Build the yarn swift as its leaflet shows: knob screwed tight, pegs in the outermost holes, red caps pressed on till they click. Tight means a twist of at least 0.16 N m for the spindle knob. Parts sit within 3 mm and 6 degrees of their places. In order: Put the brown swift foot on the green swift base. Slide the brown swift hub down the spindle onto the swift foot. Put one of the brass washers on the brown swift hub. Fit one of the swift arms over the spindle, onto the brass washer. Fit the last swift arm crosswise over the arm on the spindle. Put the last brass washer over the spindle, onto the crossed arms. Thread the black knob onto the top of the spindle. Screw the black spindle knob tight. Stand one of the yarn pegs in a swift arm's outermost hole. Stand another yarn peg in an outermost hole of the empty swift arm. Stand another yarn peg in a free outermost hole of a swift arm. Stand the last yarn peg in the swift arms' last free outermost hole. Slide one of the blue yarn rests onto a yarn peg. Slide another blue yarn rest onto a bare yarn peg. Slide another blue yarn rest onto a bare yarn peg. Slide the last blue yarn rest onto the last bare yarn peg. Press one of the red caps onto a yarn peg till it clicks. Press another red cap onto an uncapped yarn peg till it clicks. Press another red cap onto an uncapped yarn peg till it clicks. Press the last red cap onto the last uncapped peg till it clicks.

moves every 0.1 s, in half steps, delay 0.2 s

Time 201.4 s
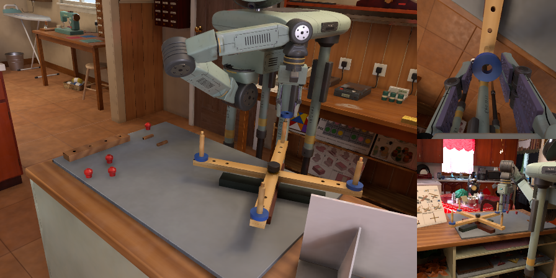C524 R565593513500600500401500517039e478554512

R500526500
R500524500
R500518500
R500510500
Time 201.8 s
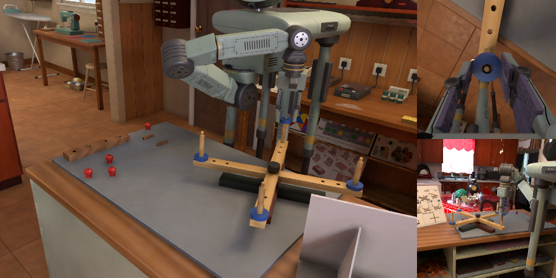C524 R565598513500600500401500517039e477555511

R500504500
hold
hold
R500514500
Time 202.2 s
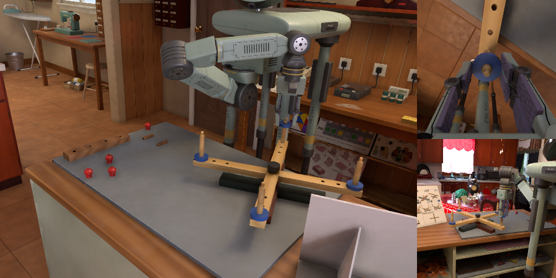C524 R566601513500600500401500517039e477556511

R500528500e499514491
R500540500
R500546500
R498546499
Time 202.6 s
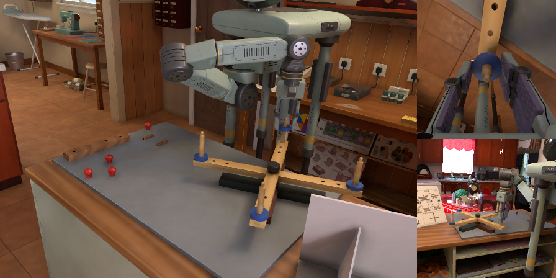C524 R566605513500600500401500517039e476557510

R498542499
R500530500
R500518500500500500516
R500506500
